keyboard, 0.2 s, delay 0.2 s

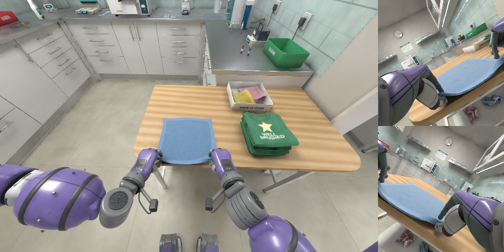R 90 483 214, -13 88 46, -6 -47 88, 3, tips 15 34 124, 16 60 125, 6 43 71, -10 40 64. L -117 483 212, 18 88 45, -9 47 -88, 3, tips 15 -34 124, 16 -60 125, 7 -44 71, -10 -42 63. Base. Head 0 52. Camera 1310, 0 78 62, 100 0 0

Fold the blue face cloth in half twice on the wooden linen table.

R> d1 f1 s1 z8 index 0 0 -1 middle 0 1 1 L> s2 z9 thumb 0 3 0 index 0 -3 0 middle 0 0 2
